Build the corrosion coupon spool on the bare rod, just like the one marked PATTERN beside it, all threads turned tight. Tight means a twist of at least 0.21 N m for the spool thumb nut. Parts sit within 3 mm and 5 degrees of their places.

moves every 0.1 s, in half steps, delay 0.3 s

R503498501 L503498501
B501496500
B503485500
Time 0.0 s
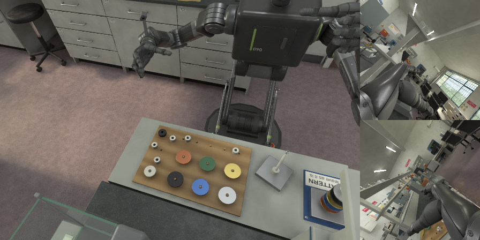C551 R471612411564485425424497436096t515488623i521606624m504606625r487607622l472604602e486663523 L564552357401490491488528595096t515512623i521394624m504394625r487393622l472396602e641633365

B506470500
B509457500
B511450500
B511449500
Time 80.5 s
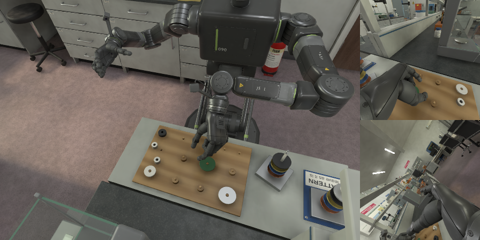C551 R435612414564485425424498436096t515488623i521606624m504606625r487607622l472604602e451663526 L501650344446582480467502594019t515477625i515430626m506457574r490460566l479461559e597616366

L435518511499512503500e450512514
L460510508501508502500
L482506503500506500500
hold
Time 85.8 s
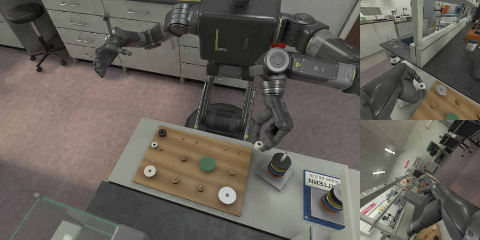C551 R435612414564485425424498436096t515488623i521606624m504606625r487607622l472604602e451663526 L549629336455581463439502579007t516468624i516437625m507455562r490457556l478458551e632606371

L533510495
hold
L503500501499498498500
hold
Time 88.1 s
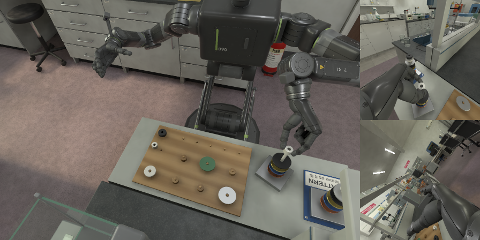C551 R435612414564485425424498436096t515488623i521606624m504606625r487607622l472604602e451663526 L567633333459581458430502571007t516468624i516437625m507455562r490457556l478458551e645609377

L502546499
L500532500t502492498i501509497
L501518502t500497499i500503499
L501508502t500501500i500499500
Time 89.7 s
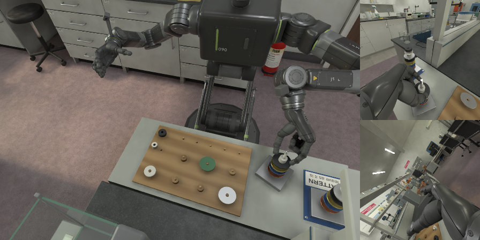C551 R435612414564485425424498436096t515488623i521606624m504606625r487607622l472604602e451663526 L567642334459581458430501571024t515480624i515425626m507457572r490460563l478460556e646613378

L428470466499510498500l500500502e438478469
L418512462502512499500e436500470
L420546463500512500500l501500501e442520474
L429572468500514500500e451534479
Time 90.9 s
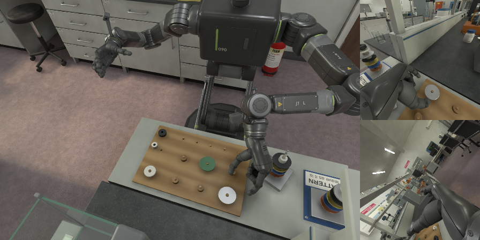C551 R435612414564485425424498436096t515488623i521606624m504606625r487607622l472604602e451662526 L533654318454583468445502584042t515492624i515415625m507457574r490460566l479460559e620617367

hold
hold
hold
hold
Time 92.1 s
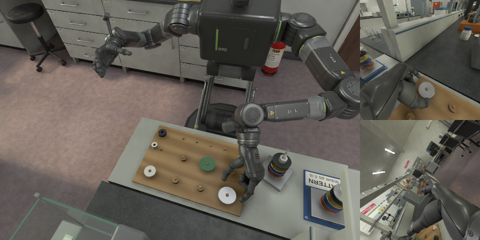C551 R435612414564485425424498436096t515488623i521606624m504606625r487607622l472604602e451663526 L529659316453582468447502585042t515492624i515415625m507457574r490460566l479460559e616621367

Lt500495500i500505500m500500498r500500499l500500499
L503504501t499500500i500502500m499500500r500500501l500501501
Lt500496500i500505500
Lt500499500i500501500m500500501
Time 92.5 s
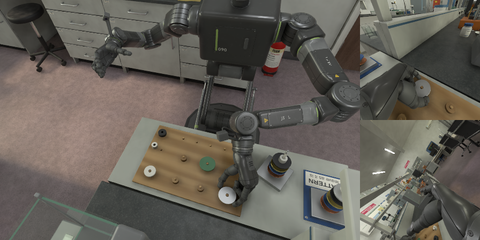C551 R435612414564485425424498436096t515488623i521606624m504606625r487607622l472604602e451663526 L526665314453583469447501585034t516487624i515420626m507457574r490460566l479460559e613624367

Lt500495499i500505499m500500499r500500498l500500499
Lt500493499i500507499m501500497r500500497l501500497
Lt500492499i500508499r500500497
Lm500500497r500500497l501499497
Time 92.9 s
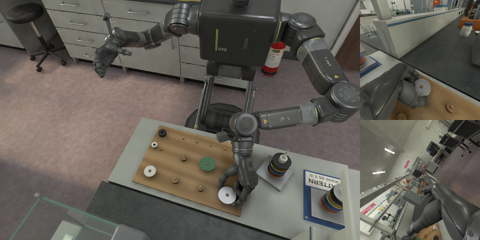C551 R435612414564485425424498436096t515488623i521606624m504606625r487607622l472604602e451663526 L526666314453582469447501585033t515487624i515421626m506457574r490460567l479461560e613625367

Lm500500497r500500497
L503488501m500500497r500500497l500500498e501488497
L503472501m500500497r500500497l500500498e501480497
L514448507500498500500e512472497
L535426516500494500500m500500497r500499498l500499498e526464500
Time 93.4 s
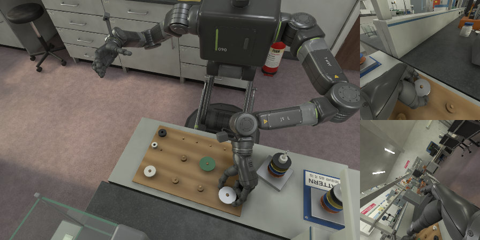C551 R435612414564485425424498436096t515488623i521606624m504606625r487607622l472604602e451663526 L526666314453582469447501585031t515486624i515422625m506456570r490460562l479460556e613625367

L554416526500492500500e543460504
L567412531500490500500e553460509
L574416535500488500500m500499499r499499499l500499499e556462512
L575418537500488500500e555462514
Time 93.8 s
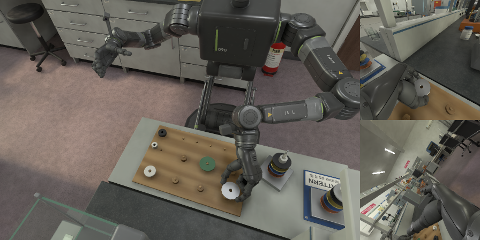C551 R435612414564485425424498436096t515488623i521606624m504606625r487607622l472604602e451663526 L529657316453583468445501584031t515486624i515422625m506456566r490460559l479460554e615620367

L577422536500488500500e552462518
L580428537500488500500r500499499
L582450538500488500500
L583486540502488499500
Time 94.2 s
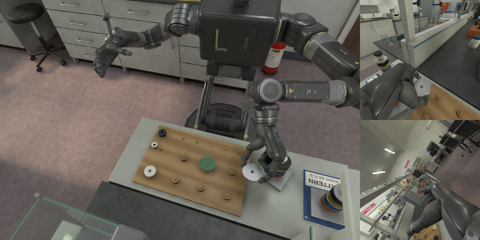C551 R435612414564485425424498436096t515488623i521606624m504606625r487607622l472604602e451663526 L543640322456582464439501579032t515486624i515422625m506456564r490459558l478459552e626611369

L574510533502490499500
L555516525500492500500
L531510513
L513506506
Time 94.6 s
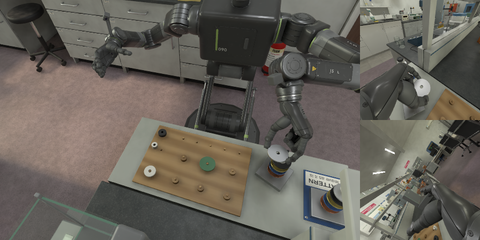C551 R435612414564485425424498436096t515488623i521606624m504606625r487607622l472604602e451663526 L560630330459582461432502574032t515486624i515422625m506455564r490458557l478459552e639607374

hold
hold
L500498500
hold
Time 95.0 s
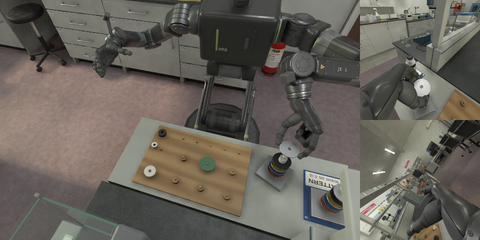C551 R435612414564485425424498436096t515488623i521606624m504606625r487607622l472604602e451663526 L568632333460582459430502571032t515486624i515422625m506455564r490458557l478459552e645609377

hold
Lt499493500
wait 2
L500500500
L499502498
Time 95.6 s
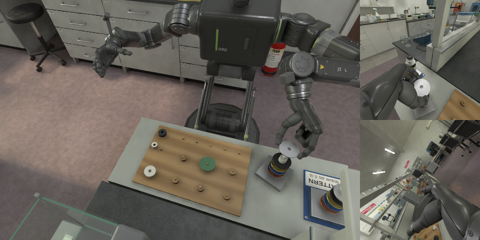C551 R435612414564485425424498436096t515488623i521606624m504606625r487607622l472604602e451663526 L567632333461582459430502571032t514486624i515422625m506455564r490458557l478459552e645609377

L499504498
L500504500
hold
L502502499
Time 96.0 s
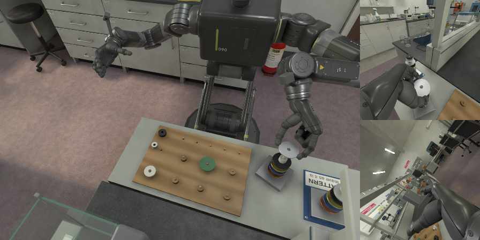C551 R435612414564485425424498436096t515488623i521606624m504606625r487607622l472604602e451663526 L567633333461582459430502571032t514486624i515422625m506455564r490458557l478459552e645609377

hold
L502502499
hold
hold
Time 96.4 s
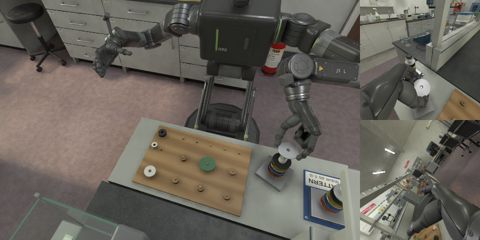C551 R435612414564485425424498436096t515488623i521606624m504606625r487607622l472604602e451663526 L567634333460582459430502571032t514486624i515422625m506455564r490458557l478459552e645610377

L501500502
L501502502
hold
L502504499e498494501
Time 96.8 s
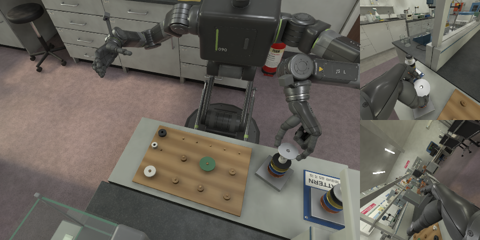C551 R435612414564485425424498436096t515488623i521606624m504606625r487607622l472604602e451663526 L567634333460582459430502571032t514486624i515422625m506455564r490458557l478459552e645610377

L502506499
hold
hold
hold
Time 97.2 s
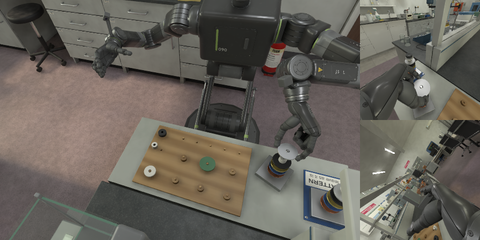C551 R435612414564485425424498436096t515488623i521606624m504606625r487607622l472604602e451663526 L567635333461582459430502571032t514486624i515422625m506455564r490458557l478459552e645610377

L501514502
L501528502t501492499
L502538499
L502534499t501494500i501506500
L502524499t500498500i500502500
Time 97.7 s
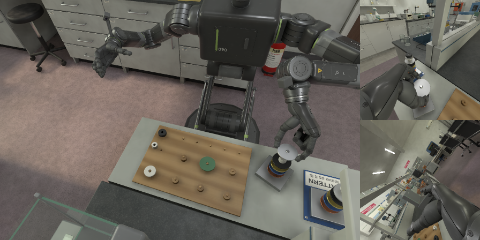C551 R435612414564485425424498436096t515488623i521606624m504606625r487607622l472604602e451663526 L567636333460582459430502571032t514486624i515422625m506455564r490458557l478459552e645610377

L501510502t500501500i500499500
L500502500t500501500
Lt500502500i500498500
L502500499t500503500i500498500
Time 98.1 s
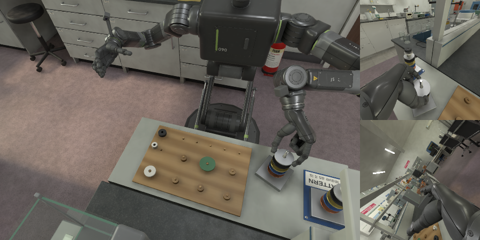C551 R435612414564485425424498436096t515488623i521606624m504606625r487607622l472604602e451663526 L567643333461582459430502571032t514486625i515422625m506455564r490458557l478459552e646614378

Lt500505500i500495500m500500502r500500501l500501501
Lm500501505r500500502l501502503
Lt501502500m500501507r500502506l501502503
L501496502t501496500i500503500m500501508r500502508l501501506
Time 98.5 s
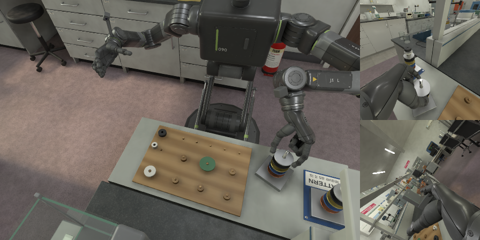C551 R435612414564485425424498436096t515488623i521606624m504606625r487607622l472604602e451663526 L567644333460582459430502571036t514488625i515420625m506455564r490458557l478459552e646614378

L501482502t501490500i500510500m500500505r500501506
L500464500t500489500i500512500
L494440502t500490500i500505500e491468495
L483428505500502500500t500498500i500505500l500500501
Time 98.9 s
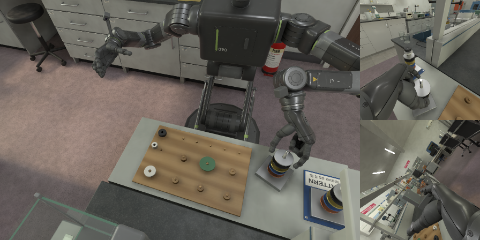C551 R435612414564485425424498436096t515488623i521606624m504606625r487607622l472604602e451663526 L567644333461582459430502571039t514491625i515416625m506457572r490460563l479461556e646614378

L452452515500510500500t500498500
L421494523502518499500t501499499i501504499
L404520528500522500500t501493499i501508499m500500497r500500497l500500498e433502469
L402528529500522500500t500499500i500501500m499500500r500499500l501500500e430506470
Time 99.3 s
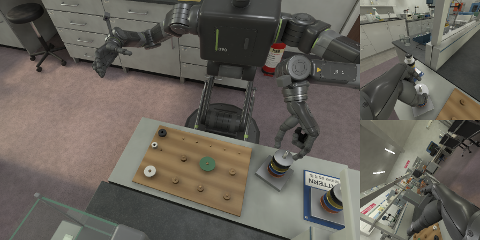C551 R436612414564485425424497436096t515488623i521606624m504606625r487607622l472604602e451663526 L565633334460582459430502572023t515479625i515426625m506457574r490460566l479461559e644609376

L404530530500522500500t500496500i500503500m500500499r500500499l500500499e429510475
L404530530500522500500t500501500i500496500m500500502r500500501l500500501e426514478
L404528530499522503500t500501500e426514482
L404530530499522503500r500500501e425516485
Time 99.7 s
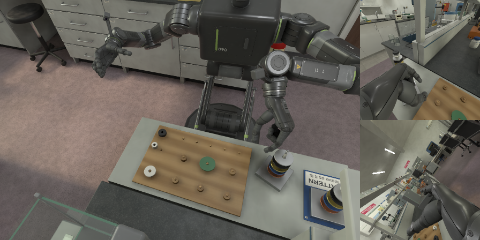C551 R435612414564485425424498436096t515488623i521606624m504606625r487607622l472604602e451663526 L547635339455583466441502581016t515476624i516433625m506457572r490460565l479461559e630608370

L404530528501522502500e425516489
L404530528500520500500e422516493
L406528529498520501500e426516498
L405532532498522501500e425516500
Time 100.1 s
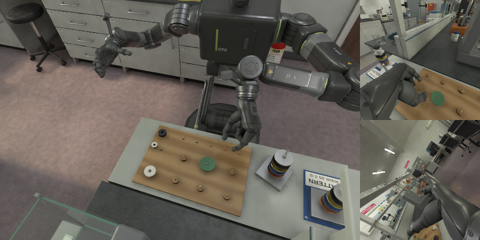C551 R435612414564485425424498436096t515488623i521606624m504606625r487607622l472604602e451663526 L526641346450582473454502589019t515477624i516429625m506457574r490460566l478461559e615611366

L404528530501522502500e428516503
L406530529501522502500e428518508
L405528527501522502500e427516512
L406528529500520500500e427516517
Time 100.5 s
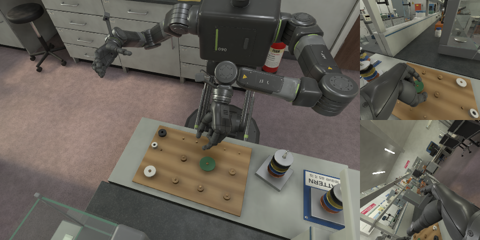C551 R435612414564485425424498436096t515488623i521606624m504606625r487607622l472604602e451662526 L505648352447582480468502595019t515477624i516429625m506457574r490460566l478461560e599615365

L414526526498518501500e434514518
L427520523499516503500e444512516
L450516516501512502500
L471508509500508500500
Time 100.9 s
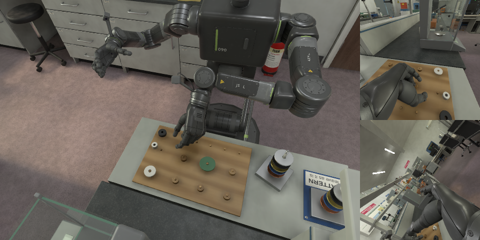C551 R435612414564485425424498436096t515488623i521606624m504606625r487607622l472604602e451662526 L485654358445583489483501599019t515477624i516429625m506457574r490460566l478461560e583618368

L489500504
hold
hold
hold
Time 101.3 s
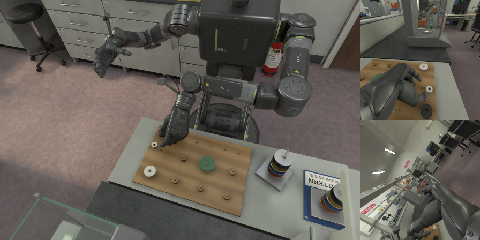C551 R435612414564485425424498436096t515488623i521606624m504606625r487607622l472604602e451663526 L473658362444582494492502600019t515477624i516429625m506457574r490460566l478461560e575620370

L502498499
hold
hold
L503498501
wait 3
L493504499
L482512499
L476524499
L476530499499500503500t500498500
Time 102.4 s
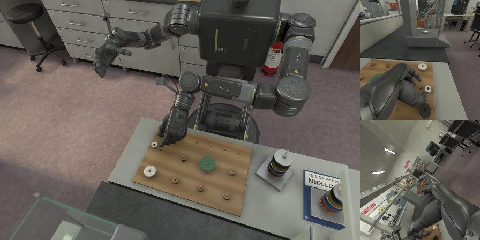C551 R435612414564485425424498436096t515488623i521606624m504606625r487607622l472604602e451663526 L472658362443582494492502600019t515477624i516429625m506457574r490460566l478461560e574620370

L485530500t500492500i500506500
L496522500t500493500i500510500
L500512500t500496500
L503504501t500497500i500503500
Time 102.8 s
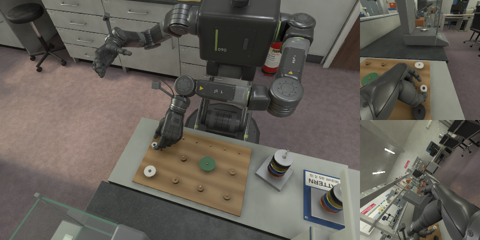C551 R435612414564485425424498436096t515488623i521606624m504606625r487607622l472604602e451663526 L468663362443582494492502600019t515477624i516429625m506457574r490460566l478461560e571623372

Lt500499500
Lt500495499i500504499m500500498r500500499l500500499
Lt500491497i501509497m500500497r500500497l501500497
Lt500490497i501510497m500500497
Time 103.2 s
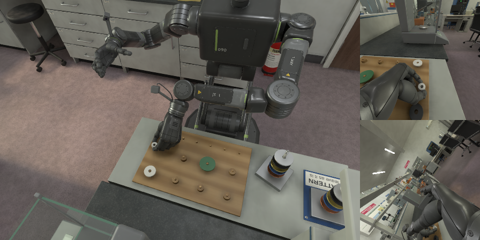C551 R435612414564485425424498436096t515488623i521606624m504606625r487607622l472604602e451662526 L467666361443582494492502600009t515471624i516437625m506457574r490460566l478461560e570625373

Lt501489497i502510497m500500497r500500497l501499497
Lm500500497r500500497l501499497
Lm500500497
L502488499m500500497r500500497l500500498e496488501
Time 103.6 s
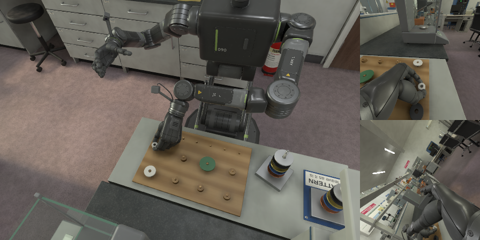C551 R435612414564485425424498436096t515488623i521606624m504606625r487607622l472604602e451663526 L467667362443582494492502600007t515469624i515438625m506457572r490460564l479461557e570626373

L502474499e497480499
L516458498500498500500m500500497r500499497l500500498e508474493
L544448491502492499500e526474485
L571442482500486500500t501490497m500500497l500499498e547472479
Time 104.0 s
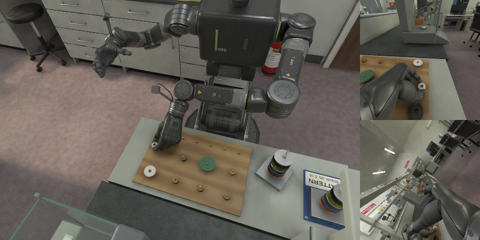C551 R435612414564485425424498436096t515488623i521606624m504606625r487607622l472604602e451662526 L467666361443582494492502600007t515469624i516438625m507456568r490460560l479460554e570625373

L590452477500482500500m500499498r499499498e560476478
L598460476500480500500e567480479
L600462475500480500500e571480482
L597464474500480500500m500499499r500498499l500499500e570482487
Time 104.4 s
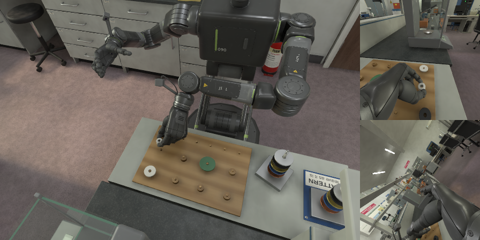C551 R435612414564485425424498436096t515488623i521606624m504606625r487607622l472604602e451662526 L475656359443582491487502599007t515469624i516438625m507456565r490459558l479460552e576619370

L597462474500480500500e571482489
L600462475502480499500e572482492
L600464475502480499500e572482497
L599462473500480500500e572480501
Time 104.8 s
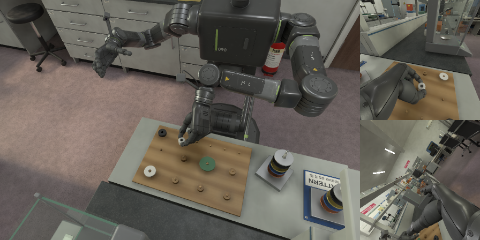C551 R435612414564485425424498436096t515488623i521606624m504606625r487607622l472604602e451662526 L494649354445582483473502596007t515469624i516438625m507455563r490458556l478459551e590615366

L600464475499480498500e572482503
L598462476499480498500e569484506
L597462474500480500500e574484511
L599462473500480500500e573482516
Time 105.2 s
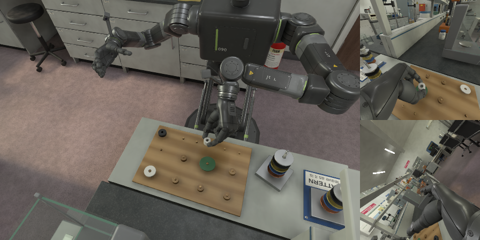C551 R435612414564485425424498436096t515488623i521606624m504606625r487607622l472604602e451662526 L515641348448582476460502592007t515469624i516438625m507455563r490457556l478458551e606612365

L600462475502480499500e572484518
L600464475500480500500e572486523
L599466473500480500500e573488527
L595478474500480500500e568494529
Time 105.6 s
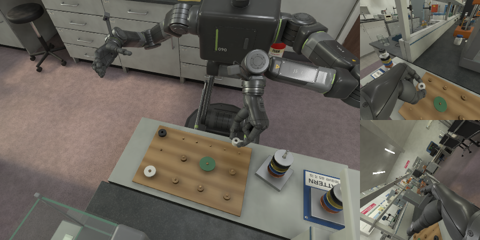C551 R435612414564485425424498436096t515488623i521606624m504606625r487607622l472604602e451663526 L535634342452582468447502585007t515469624i516438625m507455563r490457556l478458551e622608368

L590496477500482500500e561504529
L574510481500484500500
L552514485500488500500
L527510491
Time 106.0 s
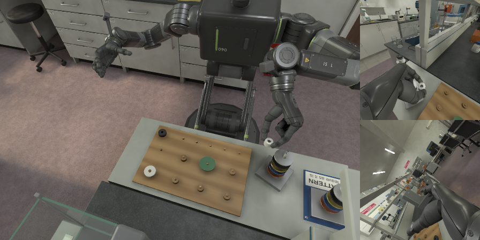C551 R435612414564485425424498436096t515488623i521606624m504606625r487607622l472604602e451663526 L556627337457582462436501577007t515469624i516438625m507455563r490457556l478458551e636606373

L511504496499498498500
hold
hold
hold
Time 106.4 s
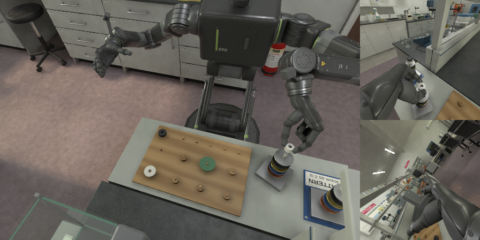C551 R435612414564485425424498436096t515488623i521606624m504606625r487607622l472604602e451663526 L567630333460582458430501571007t515469624i516438625m507455563r490457556l478458551e645608377

L501500502
hold
L500502504
hold
L501504502
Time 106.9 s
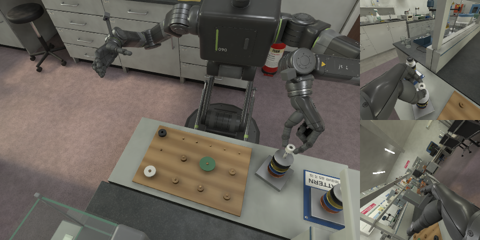C551 R435612414564485425424498436096t515488623i521606624m504606625r487607622l472604602e451663526 L567630333460582458429502571007t515469624i516438625m507455563r490457556l478458551e645608377

L502506499
L502508499
L502508499
L502508499
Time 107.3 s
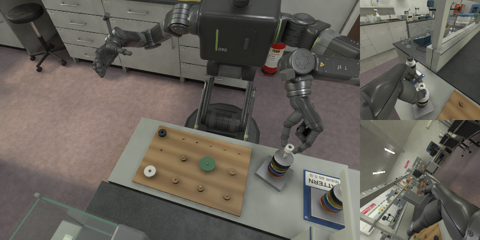C551 R435612414564485425424498436096t515488623i521606624m504606625r487607622l472604602e451663526 L567631334460582458430502571007t515469624i516438625m507455563r490457556l478458551e645608377

L502506499
hold
hold
hold
